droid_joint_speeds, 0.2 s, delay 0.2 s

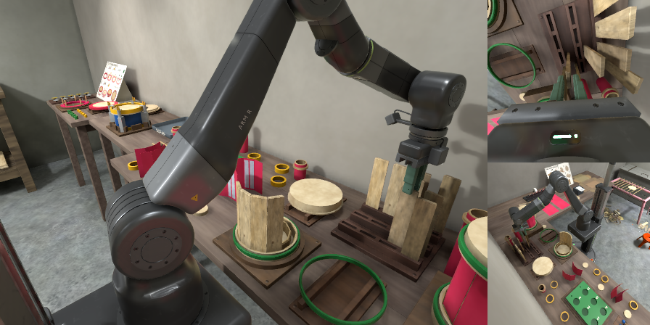R joints 14 45 67 0 68 87, 614 -204 1046, -1 0 -100, 98 -19 0, 17. Torso joints 536. Base. Camera -60 -371 1401, 59 67 -44, 74 -67 -2

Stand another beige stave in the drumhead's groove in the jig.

[0.00, 0.00, 0.01, 0.00, 0.00, 0.00, 1.00, 0.000, 0.000, 0.000, 0.00]
